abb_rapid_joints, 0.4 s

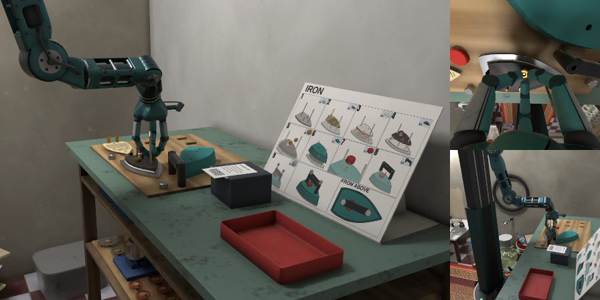R joints -22 7 82 34 -67 118, 407 191 63, -1 -1 -100, -24 -97 1, 11, tips 0 -14 153, 12 7 153, -12 7 153. Torso joints 832. Base. Camera 238 -1181 440, 26 93 -26, 96 -27 1
MoveAbsJ [-21.7,6.9,81.7,34.1,-67.4,118.5], vmax, fine, tool0;
g_MoveTo 11.1;
Set_thumb [0.0,-13.8,153.0];
Set_index [11.8,6.8,153.2];
Set_middle [-12.1,7.0,152.9];
Set_torso [832.2];
Set_base [0.0,0.0,0.0];

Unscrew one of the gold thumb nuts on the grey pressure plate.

MoveAbsJ [-27.9,2.6,85.5,11.1,-49.3,162.6], vmax, fine, tool0;
g_MoveTo 11.3;
Set_thumb [0.0,-14.2,152.3];
Set_index [12.1,7.0,153.2];
Set_middle [-12.1,7.0,152.7];
